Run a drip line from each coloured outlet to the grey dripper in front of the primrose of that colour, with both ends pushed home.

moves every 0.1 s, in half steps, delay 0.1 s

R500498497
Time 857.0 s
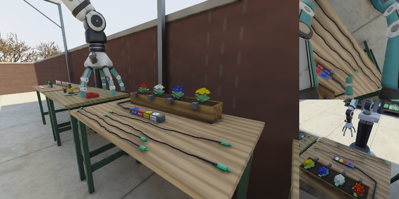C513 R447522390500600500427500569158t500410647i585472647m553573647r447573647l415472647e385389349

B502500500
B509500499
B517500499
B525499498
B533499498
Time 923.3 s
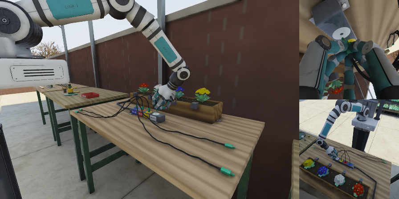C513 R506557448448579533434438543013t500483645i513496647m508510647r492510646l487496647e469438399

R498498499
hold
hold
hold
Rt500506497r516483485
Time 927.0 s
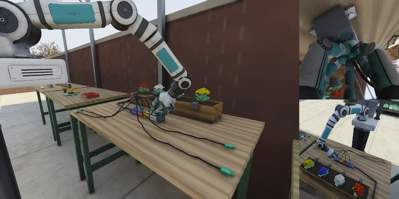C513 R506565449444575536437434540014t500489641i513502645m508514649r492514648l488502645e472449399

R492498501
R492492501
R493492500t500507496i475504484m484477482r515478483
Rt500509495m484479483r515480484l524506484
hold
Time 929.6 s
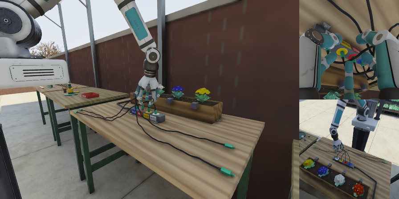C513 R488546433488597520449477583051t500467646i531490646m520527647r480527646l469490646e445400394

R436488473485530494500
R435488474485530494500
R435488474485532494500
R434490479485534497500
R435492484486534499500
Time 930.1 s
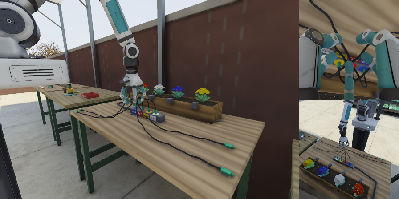C513 R470543426498600508476492597050t500467646i531490646m520527647r481527646l469490646e431391394

R435494487486534499500
R434496491488536499500
R434496496490536500500
R436498500489536502500
R436500505490536503500
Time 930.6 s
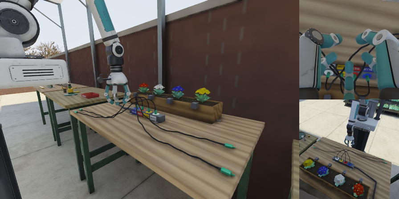C513 R452542424499600496509504600050t500467646i531490646m520527647r481527646l469490646e421387396

R436502510493536502500
R436502513493538502500
R438504517496538502500
R437506521496536502500
R438506524496536502500
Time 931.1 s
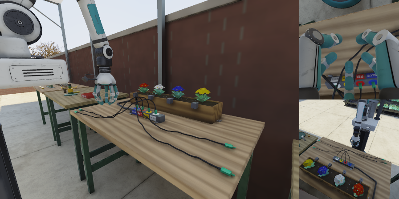C513 R434544429496599491543510590050t500467646i531490646m520527647r481527646l469490646e415387402

R440508528498536503500
R440510531499538504500
R441510533500538503500
R440510538502536501500
R440510541502536501500
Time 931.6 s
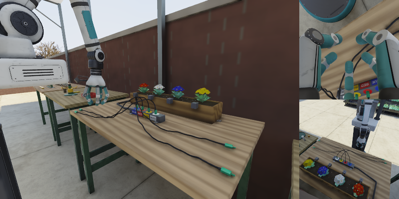C513 R417546439492599491571512569050t500467646i531490646m520527647r481527646l469490646e408389409

R441512543502536501500
R442514545502536501500
R443514547502538501500
R443514550503538500500
R444514553502536497500
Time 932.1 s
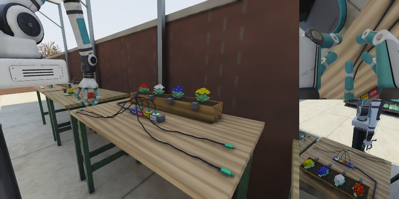C513 R400551452490599495591511540050t500467646i531490646m520527647r481527646l469490646e400394418

R443514555502536497500
R443516555501536498500
R444516553501536498500
R444516553501536498500
R444516553501538498500
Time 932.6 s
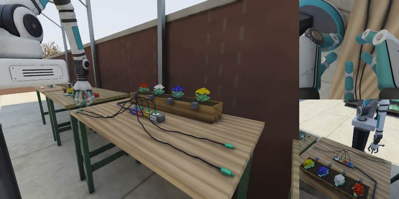C513 R384556468492600499600508506050t500467646i531490646m520527647r481527646l469490646e390400427

R444518553501538498500
R444518553502536497500
R444518553502536497500
R444518553501536498500
R445518551501536498500
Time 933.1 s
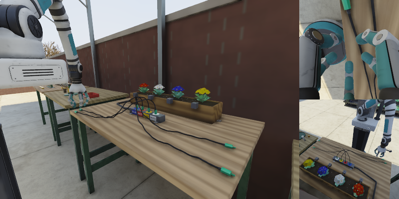C513 R369561484495600501596505471050t500467646i531490646m520527647r481527646l469490646e380409434

R446520550500538497500
R450522548498536499500
R458526541500530500500
R476532522502522501500
R491532506503514502500
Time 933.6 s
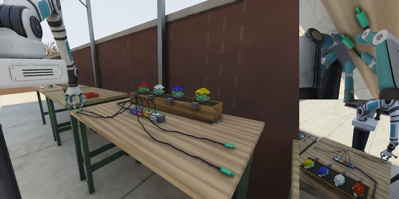C513 R357569496497600501583503444050t500467646i531490646m520527647r481527646l469490646e372420441

R498518499
R501504498502502501500
hold
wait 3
R501498496
hold
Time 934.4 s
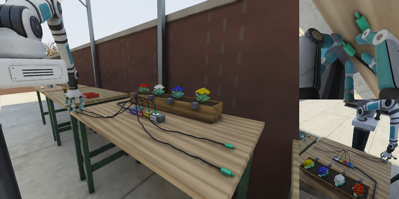C513 R357572496496600503581505441050t500467646i531490646m520527647r481527646l469490646e372422442

hold
R501496498
hold
hold
Rt500490502i497501501m502503500r497504501l503501501
Rt500489502r497504500
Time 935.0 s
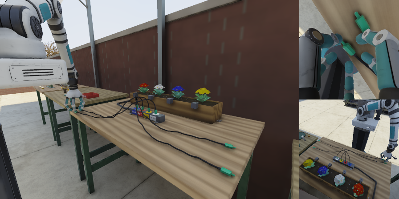C513 R357572496496600503581505441051t500467646i531490646m520527647r481527646l469490646e372422442

Rt500490502
Rt500491501i497501501m502503500r497503500l503501501
Rt500492500i497501500m503504500r497504500l503501500
Rt500493499i497501500r497504500l503501500
Rt500493499i497501500m503504500l503501500
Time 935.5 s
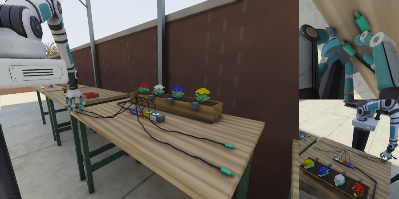C513 R357572496496600503581505441070t500451649i527491648m523532647r476532646l473491648e372422442

Rt500492499i497501500l503501500
Rt500491499i497501500l503501500
Rt500491499i497501500l503501500
Ri497501500l503501500
Ri497501500l503501500
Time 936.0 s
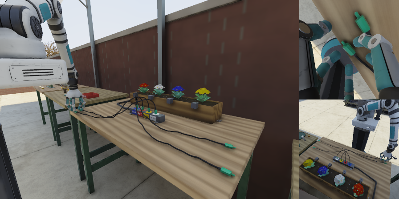C513 R357572496496600503581505441083t500438647i523493648m525535647r475534646l477492648e372422442

R501500496i497501500l503501500
R507512488500494500500i497501500l503501500
R513522482500490500500i497501500l503501500
R512520487i497501500l503501500
R508512493500498500500i497501500l503501500
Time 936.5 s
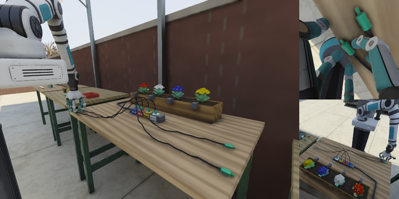C513 R358575494496600502583504445084t500437647i519494648m525535647r475534646l481494648e373424443

R502504497i497501500l503501500
R501502496i497501500l503501500
Ri497501500r500501501l503501500
Ri497500500l503501500
Ri497500500
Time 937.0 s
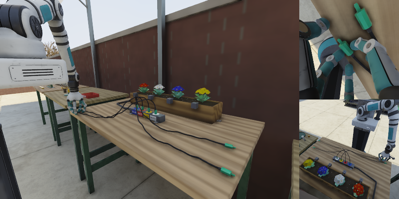C513 R359576493496600502584504445083t500437647i515495648m526534646r475534646l484494648e373424443

Ri497500500l503502500
Ri497500500
hold
Rt500502500i496501498m499499500r501498500l505502498
R502504497504500505500t500505500m497496500r503495500
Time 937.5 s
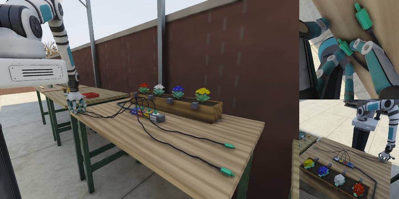C513 R359576493496600502584505445084t500437647i514496649m525535647r475535647l485495649e373424443

R502502497507500510500t500505500l505502497
R504498498511500515500t500505500m497496500r503495500
R502496497513500517500t500505500m497496500r503495500
R502494497513500517500t500505500m497496500r503496500
R501494498513500517500t500505500m497496500r503496500
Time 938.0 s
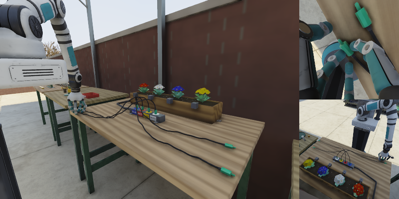C513 R359575493483598510582520447069t500445647i514496649m521529646r479529647l486496648e378421443

R502494497511500515500t500505500m497496500r503496500
R504494495509500514500t500505500m497496500r503496500
R504494498510500517500t500505500m497496500r503496500
R502496497511500518500t500505500m497496500r503496500
R502498497515500521500t500505500m497496500r503496500
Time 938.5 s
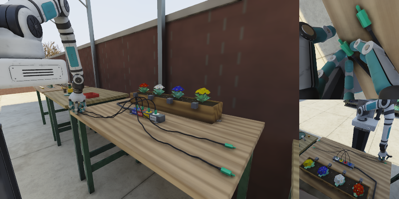C513 R359574493469593520578537449055t500452647i514496649m517523647r483523647l486496648e383421443

R504500495518500526500t500505500m497496500r503496500
R504500498519500529500t500505500m497496500r503496500
R504498498520500530500t500505500m497496500r503496500
R502498497520500530500t500505500m497496500r503496500
R502498497520500530500t500506500m497496500r503496500
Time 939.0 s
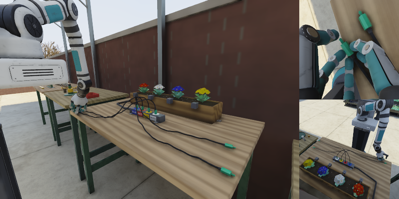C513 R359574493446577535564564458041t500460647i514496649m513518647r487518647l486496648e393426446

R502496497520500530500t500506500m497496500r503495500
R502494497519500529500t500506500m497496500r503495500
R502494494517500525500t500506500m497496500r504495500
R502496494516500522500t500506500m497496500r504495500
R501496498511500515500t500506500r501499499
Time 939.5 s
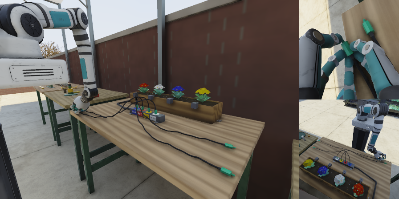C513 R360572493430554546545584471026t500469647i514496649m510513647r491512648l486496648e402437450

Rt500506500m499500499
R500498497t500506500
Rt500506500
Rt500506500
Rt500506500
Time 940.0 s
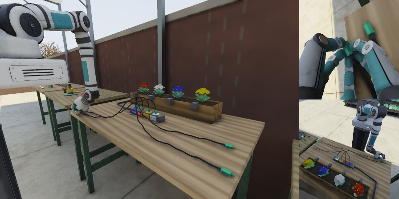C513 R360572493428551547543586472021t500478647i514496649m510513647r490513647l486496648e403439450

R500498497t500505497i488503494m495493496r505493496l511503494
R500496497t500509494i479506487m490486490r511486490l520506488
Rt500514491i472509480m485480484r515480484l527508481
R500492497t500512493i472510480r515481484l528509480
R501488498498498499500t500509495i472510479
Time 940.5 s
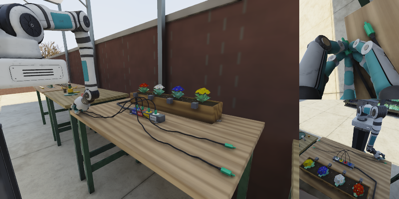C513 R360571493428551547543586472012t500484644i513496648m508510645r492510645l487496648e403438450

R513476499496494492500l527510480
R526462502492492487500t500511494i473509481m487483486l526509481
R539452504489490482500
R552448506488486476500
R564448507487484473500
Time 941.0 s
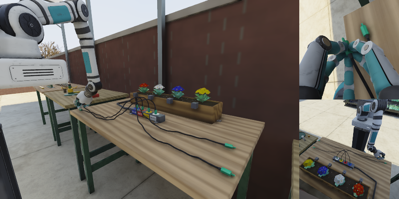C513 R368562494433565536557576470011t500484644i513495648m508510645r492510645l487496648e405423443

R572448511486484472500
R576448511486484472500
R581450512487484471500
R583450512488484469500
R586448511488484469500
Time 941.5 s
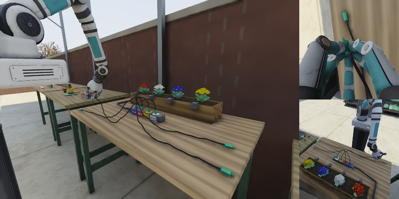C513 R390549497449584518579554472011t500484644i513495648m508510645r492510645l487496648e409409433

R588450512489484467500
R589452511491482468500
R588456508492482467500
R590460506492482467500
R591466505493484465500
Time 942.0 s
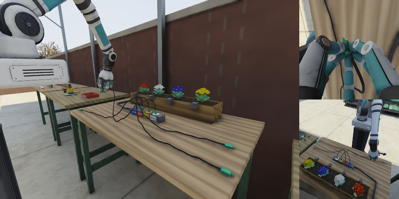C513 R416537500475597505595525483011t500484644i513495648m508510645r492510645l487496648e410404428

R594470504493484465500
R593476502495482466500
R594482500498482466500
R597488497499482464500
R598492495499484464500
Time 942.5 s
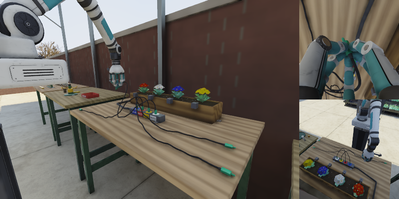C513 R443531501507600501600493498011t500484644i513495648m508510645r492510645l487496648e413403426

R598498492499484464500
R598504492500482466500
R596508491502482467500
R595510493504484468500
R592512496504484468500
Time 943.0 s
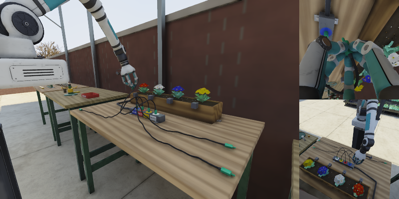C513 R471532500537593506592463513011t500484644i513495648m508510645r492510645l487496648e418405427

R587514500504484468500
R580520509507486470500
R570526517506486475500
R553526516504490481500
R535520513503494485500
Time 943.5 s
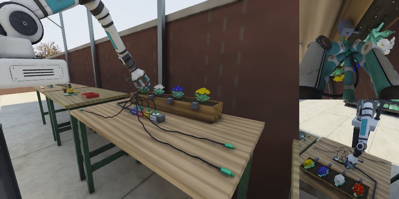C513 R492537504556581516578441521011t500484644i513495648m508510645r492510645l487496648e424413430

R515510506502496491500
R504502501
hold
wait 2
R500500497
R502506497504498495500
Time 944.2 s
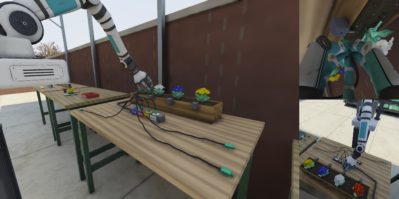C513 R495538506559579517576438522011t500484644i513495648m508510645r492510645l487496648e425415432

R502514497505498494500
R502516497505498496500
R502510497
R505508496
R508508496
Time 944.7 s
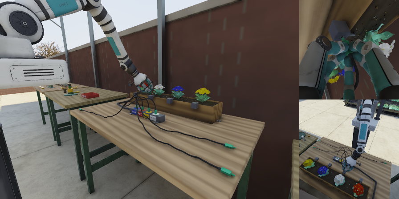C513 R495542506561576521573435521011t500484644i513495648m508510645r492510645l487496648e426418433

R508510496
R502512497
R501520496
R502530497
R502534497
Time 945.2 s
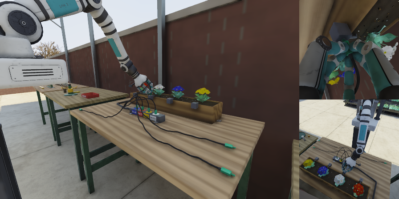C513 R496545506562576521573435521012t500485643i513496648m508511645r492511646l487497647e427420434

R502538497
R502534497
hold
R504524498
R504512498
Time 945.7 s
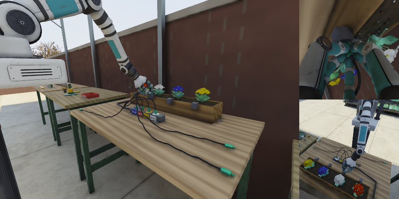C513 R496546505562575521572434521013t500486642i512498648m508512645r492512646l487498647e427421435

R504502498
R504496498
R504494498
R502496497
R502496497
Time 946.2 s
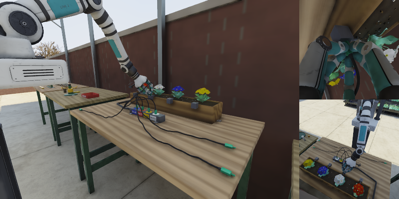C513 R496545506561576521573436522012t500485644i512496648m507510645r492510645l487496647e427420434

hold
Rt500510494r513482486l526508482
R502498497t500504497i484505487m493490491r508490491l516505488
Rt500492501i503499496m503505499r497505498l497499496
R502500497t500484503i517495498m511515501r490515501l483494499
Rt500482504i520494500m512517503r488517503l481494500
R498496496i518494501r488517503l482494501
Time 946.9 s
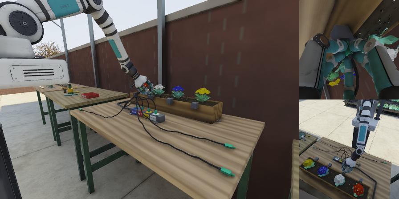C513 R497546506561576521573435521028t500476644i520494645m513517645r488517644l480493645e427420434

R494494495t500489503i508497501r491513501l492497501
R488486493t500489502m501502500r494509500
R480472490t500490502l501500500
R467454488499502502500t500495501
R451444489499504502500t500502500r500501500
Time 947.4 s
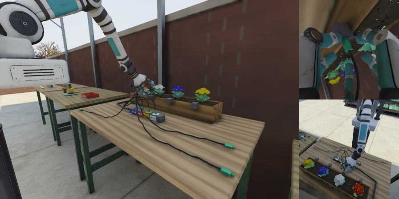C513 R493541504561576520573436522058t500463647i532489646m519527647r477532646l468489647e424414431

R432450492498508506500t500504500r501499501
R416464496497512510500r502498500
R409476502498516513500r502497500
R404484506497518515500t500501500r503497500
R398490507497518515500r502497500
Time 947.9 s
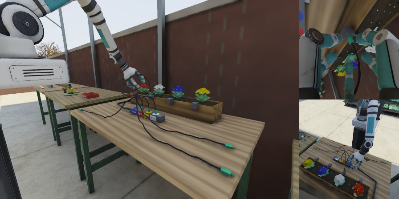C513 R471531504556582513580442514053t500466647i532489646m519527647r478530647l469490646e412406429

R398494507498520516500r502497500
R396498506497520518500
R395502507499520519500
R395508507500522517500
R396512506500522517500
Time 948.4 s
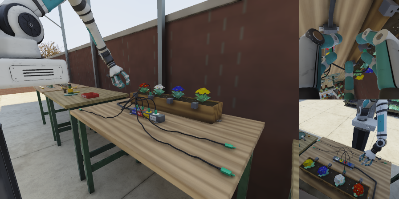C513 R442531506544590502590456499050t500467647i532489646m519527647r481527647l469490646e401406432

R399518505501520518500
R400522504501520518500
R402528502503520517500
R402532502503520517500
R402536502504520518500
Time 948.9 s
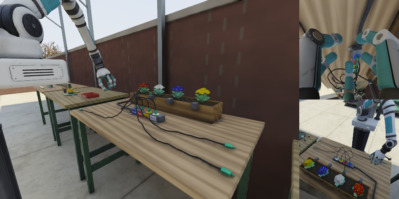C513 R413538508529595495593470480050t500467647i532489646m519527647r481527647l469490646e392410436

R404540502504520518500
R406542500505520516500
R407544498505518516500
R407546498505518516500
R408546500508520516500
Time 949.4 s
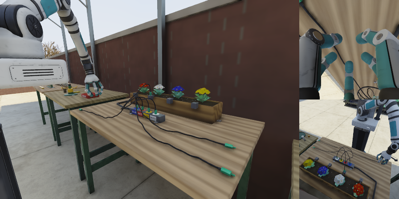C513 R386550509513599495591486462050t500467647i532489646m519527647r481527647l469490646e383416440

R410548498508520516500
R412550498508518516500
R418552500508516513500
R431552499506516512500
R460548498506510509500
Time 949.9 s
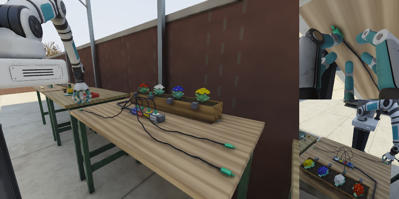C513 R361565509500600500584500446050t500467647i532489646m519527647r481527647l469490646e374425444

R487540498504504505500
R500520497
R502504497502502501500
hold
hold
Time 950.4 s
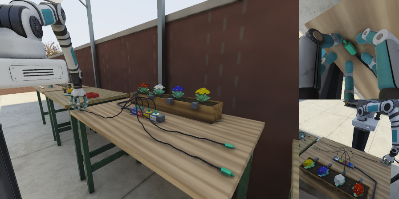C513 R358572509497600503581504442050t500467647i532489646m519527647r481527647l469490646e374429446

Rt500492501i497501501m503503500r498503500l503501501
hold
Rt500492501m503503500r498503500
Rt500493500i497501501m502503500r498503500l503501501
Rt500493500i497501501l503501501
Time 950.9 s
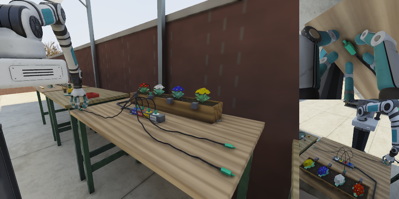C513 R358572509497600503581504442062t500458648i529490648m522530647r478530647l471490647e374429446

Rt500493500
Rt500492499i497501500l503501500
Rt500492499i497501500l503501500
Rt500492499i497501500l503501500
Rt500493499i497501500l503501500
